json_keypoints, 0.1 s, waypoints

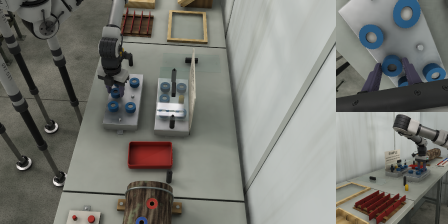R 546 -43 68, 0 0 -100, 100 -2 0, 44. Base. Camera 988 -749 968, -18 60 -78, 94 34 4
{"arm": {"points": [546.4, -43.5, 188.4, 514.3, -42.7, 68.4, 578.7, -44.2, 68.4]}, "base": [0.0, 0.0, 0.000]}

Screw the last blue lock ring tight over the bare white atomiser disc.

{"arm": {"points": [546.5, -44.2, 187.9, 519.6, -43.1, 67.9, 573.4, -45.1, 67.9]}, "base": [-0.3, 0.2, 0.000]}
